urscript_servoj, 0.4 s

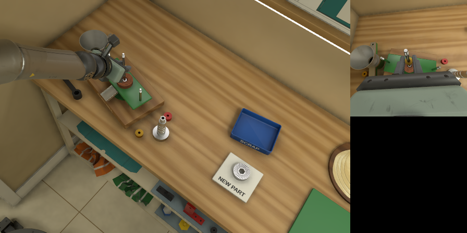R joints 2 34 2 103 15 -3 -16, 714 -2 165, 71 0 -71, 0 -100 0, 20. Torso joints 579. Base. Camera 228 -472 1052, 44 23 -87, 60 -79 10
servoj([0.0319, 0.5965, 0.0352, 1.8006, 0.2610, -0.0442, -0.2751])
rq_move(209)
set_torso([0.579])
set_base([0.000, 0.000, 0.0000])

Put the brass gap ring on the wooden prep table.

servoj([-0.0538, 0.4827, -0.0746, 1.7521, 0.2668, 0.1254, -0.2475])
rq_move(253)
